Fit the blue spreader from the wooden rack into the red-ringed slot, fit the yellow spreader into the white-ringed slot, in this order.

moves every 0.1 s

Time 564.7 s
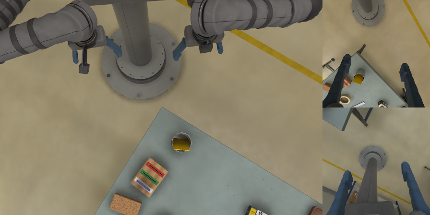C581 R449750330500600500401500484124e369706319 L528743331500600500599500516124e600713356

hold
L498501496500497501500
L495504489500493502495e498500497
L489509474501484504500e493504490
L482514459502475506490e487513480
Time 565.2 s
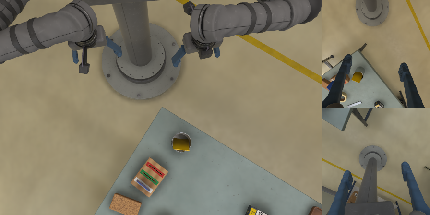C581 R449750330500600500401500484124e369706319 L526745325497600501596503528115e599713355

L476518447502467508500
L473520440502463509496
L472520438501461510500
L472521436501460510496
L472521436501460510500e473534473
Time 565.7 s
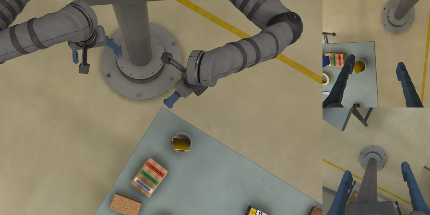C581 R449750330500600500401500484124e369706319 L514754299483599499565512575106e590724342

L472521436501460510495e470534474
L472521436501460510500e468534475
L472521435501460510496e466532477
L473521435501460510500e464530479
L473521435501460510496e461528480
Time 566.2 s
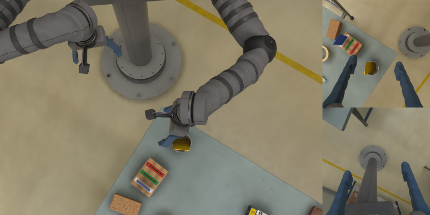C581 R449750330500600500401500484124e369706319 L502763271473596490509513599094e575737331

L473521435501460510500e462521482
L472521435501460509495e463512483
L473520435501460509500e462506484
L473520435500460509496e460502485
L474522436500460510500e457500486
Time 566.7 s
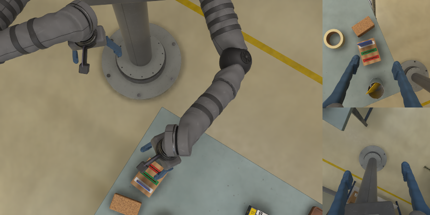C581 R449750330500600500401500484124e369706319 L491772243470592476450507586084e557742323

L474524437500461510500e453498487
L478528447500467508500e457502490
L485533463499477505500
L492531479498487503500
L497525491
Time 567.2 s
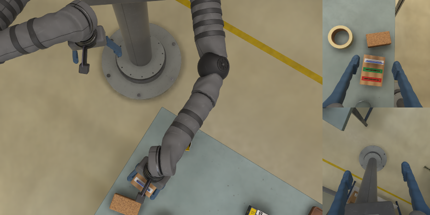C581 R449750330500600500401500484124e369706319 L483785225473590466421500561084e540743319

L499514497
L500506499499499500500
hold
hold
hold
L500504500500500500497
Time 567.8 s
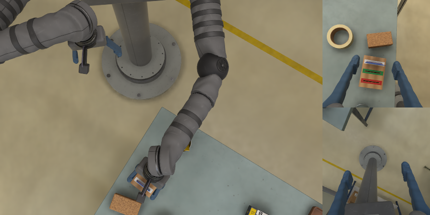C581 R449750330500600500401500484124e369706319 L483788224474590465420500560084e540746319

L500509500500500500494
L500518500
L500524500500501500500e501507502
L500527500500501500497
L501525499500500500496
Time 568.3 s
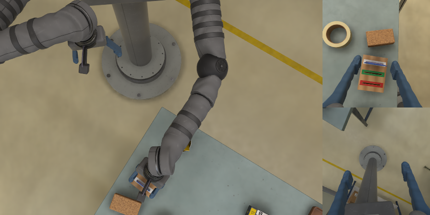C581 R449750330500600500401500484124e369706319 L483795224473590465420500560076e540749320

L500520500500500500500
L499514500
hold
hold
hold
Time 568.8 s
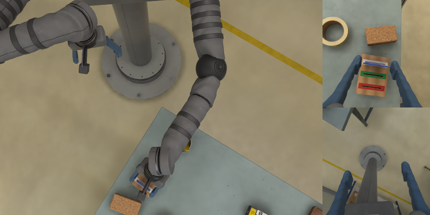C581 R449750330500600500401500484124e369706319 L483801224473590465420500560074e540751320

L501500500500500500460
L501500500500500500460
L500500500500500500460
L500500500500500500460
L500500500500500500490
L500500500500500500490
L500500500500500500490
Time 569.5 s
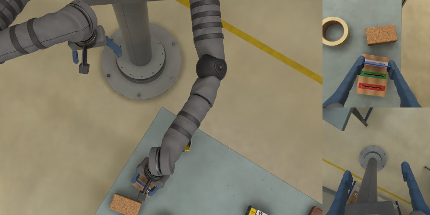C581 R449750330500600500401500484124e369706319 L483801224474590465420500560058e540751320

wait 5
L500497500
L500492500
L500484500
L501478501
L502472503
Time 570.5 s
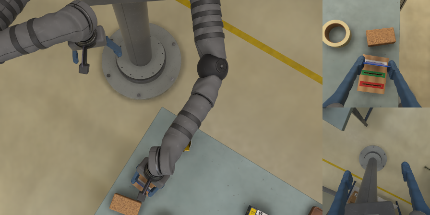C581 R449750330500600500401500484124e369706319 L483796224474590465420500560058e541749320

L506471508501500500500
L516477521
L526487534502500499500
L528500537
L523509531
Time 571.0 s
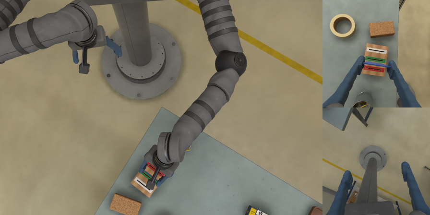C581 R449750330500600500401500484124e368706319 L492789235475590465420501560058e555747323

L513513519
L506512508
L501507502
hold
hold
hold
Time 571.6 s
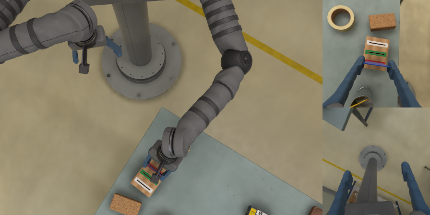C581 R449750330500600500401500484124e369706319 L494792238474591466420500560058e560750325

L500502500501500499500
L500503500
L500503500502500499500
L501501500501500499500
hold
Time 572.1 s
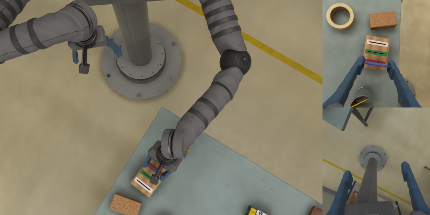C581 R449750330500600500401500484124e369706319 L494793238476592468420500560058e559750325

hold
hold
L500502500
L500505500
L500507500
L500508500
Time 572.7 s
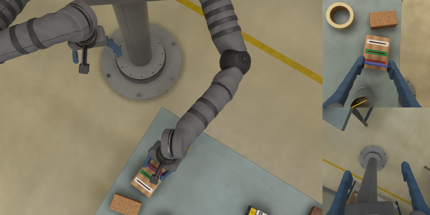C581 R449750330500600500401500484124e369706319 L494794238476592468420500560058e559750325

L500507500
L500507500
L500507500
L500508500
L500508500
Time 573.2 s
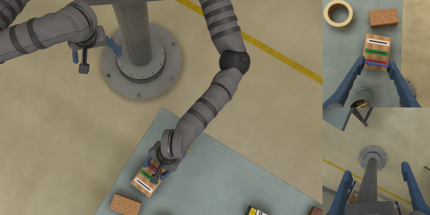C581 R449750330500600500401500484124e369706319 L494797238476592468420500560058e559752325

L500507500
L500506500
L500506500
L500507500
L500508500e498508502
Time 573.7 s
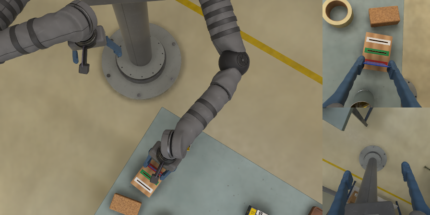C581 R449750330500600500401500484124e369706319 L494800238476592468420500560058e559753326

L500507500
hold
L500500500
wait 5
L500500500500500500516
hold
hold
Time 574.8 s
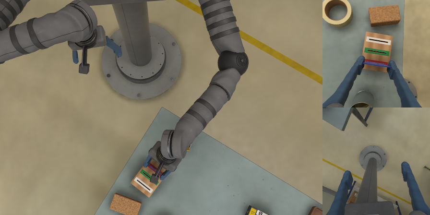C581 R449750330500600500401500484124e369706319 L494801238476592468420500560058e558755326

hold
hold
hold
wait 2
L500494500
L500486500
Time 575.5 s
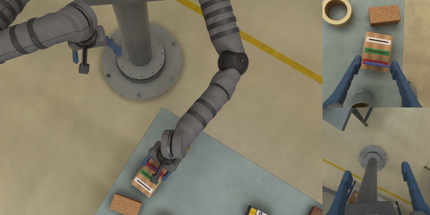C581 R449750330500600500401500484124e369706319 L494801238476592468420500560075e558755326

L500472500
L502462502501499500503
L511457509504493498503
L522462518509486496505
L534476526513478495500
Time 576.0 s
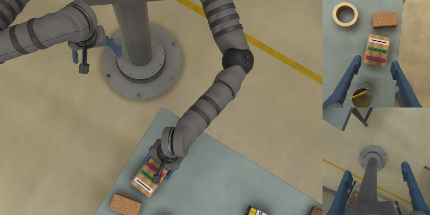C581 R449750330500600500401500484124e369706319 L497786241480593470416499554078e561745324

L540491532516474494505
L545503535518471493500
L544508536518471493500
L536515529516476494500
L526522522512483495500
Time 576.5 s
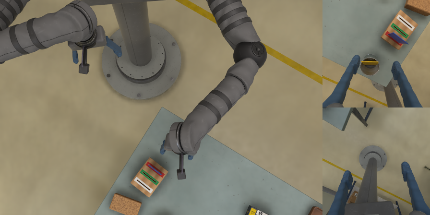C581 R449750330500600500401500484124e369706319 L515785255497599488401499517083e568737327

L514523512507491497500
L506518506
L502510502
L500504500
hold
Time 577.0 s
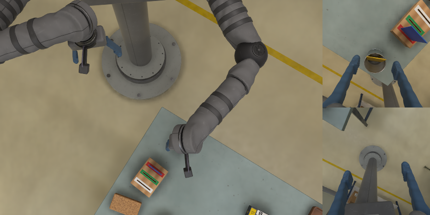C581 R449750330500600500401500484124e369706319 L518792258500600494400500509083e569740328

hold
L500503500501500500500
L500507500502500500496
L500514500504500500500
L500519500505500500493
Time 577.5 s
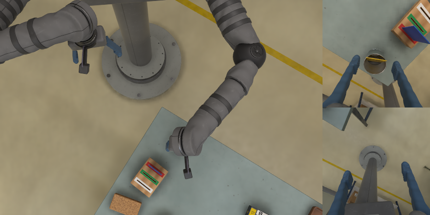C581 R449750330500600500401500484124e369706319 L518795258500600497400500509083e568740327

L500521500505500500500
L500520501505500500500
L500516500
L500511500502500499500
hold
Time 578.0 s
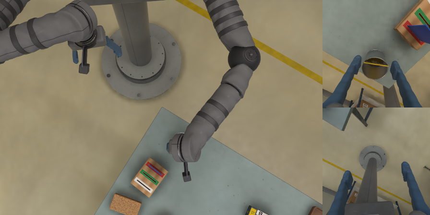C581 R449750330500600500401500484124e369706319 L518802258500600503400500509076e564743326

hold
hold
L500500500500500500460
L500500500500500500460
L500500500500500500460
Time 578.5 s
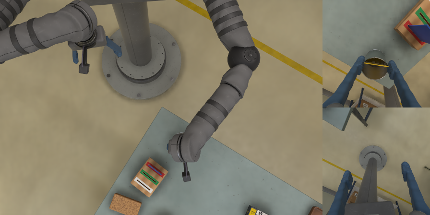C581 R449750330500600500401500484124e369706319 L518803258501600503400500509058e564743326

L500500500500500500490
L500500500500500500490
L500500500500500500490
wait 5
L500494501498500501500
L500487502495500501500
L501474504490500501500e522499511
L501463506485500501500
L501455507482500502500e533489517
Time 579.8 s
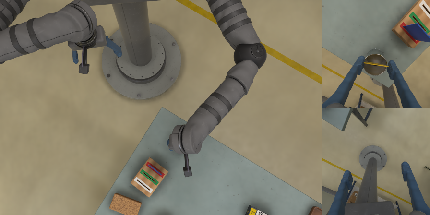C581 R449750330500600500401500484124e369706319 L518795259500600492400500509058e570743329

L501451508481500502500e533483518
L500449507481501503500
L497450505481502503500
L487457491484506503500
L474467476488512502500
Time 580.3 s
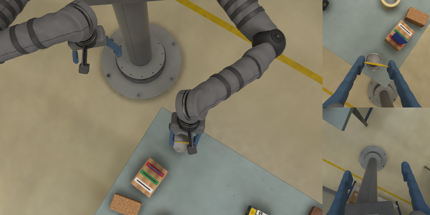C581 R449750330500600500401500484124e369706319 L518773261496593464401500511058e582737336

L461481460494517501500
L454490452497520501500
L452495448498521501500
L451498447498521500500
L451499446498521500500
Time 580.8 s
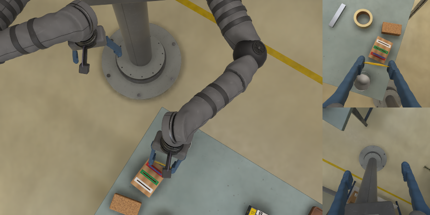C581 R449750330500600500401500484124e369706319 L499768241483591463408499539058e563733324

L453502448498521500500
L462513458498517500500
L473526469498512500500
L485536483498507500500
L493541492
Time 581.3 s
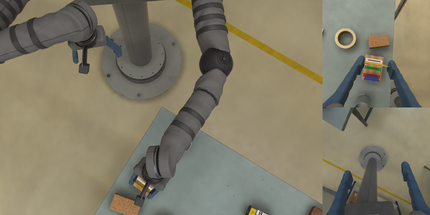C581 R449750330500600500401500484124e369706319 L483775224475591467420500560058e539732318

L499538498
L500534500e502524502
L501525500
L500517500
L500509500
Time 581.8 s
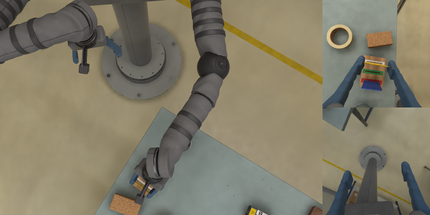C581 R449750330500600500401500484124e369706319 L483788224475591466420500561058e540741318

hold
hold
hold
L500502500
L500503500499499501500
L500503500
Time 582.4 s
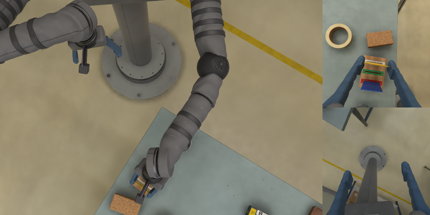C581 R449750330500600500401500484124e369706319 L483790224475591466420500560058e540742318

hold
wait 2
L500501500
L500504500
L500506500
L500507500
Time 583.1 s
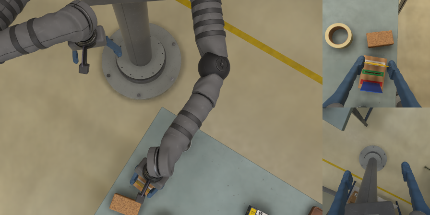C581 R449750330500600500401500484124e369706319 L483791224474590465420500560058e541743319

L500507500
L500507500
L500508500
L500507500
L500507500
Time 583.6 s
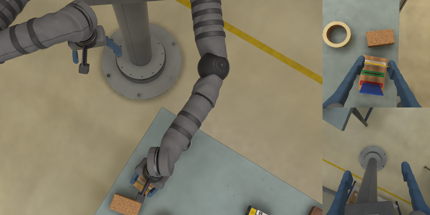C581 R449750330500600500401500484124e369706319 L483794224474590465420500560058e540745319

L500507500
L500507500
L500507500
L500507500
L500507500
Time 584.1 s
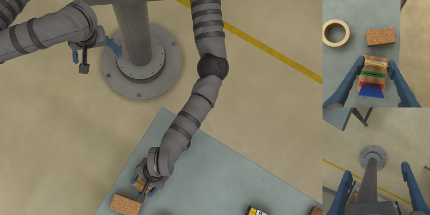C581 R449750330500600500401500484124e369706319 L483797224474590465420500560058e540746319

L500507500
L500506500
hold
L500500500
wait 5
L500500501500500500516
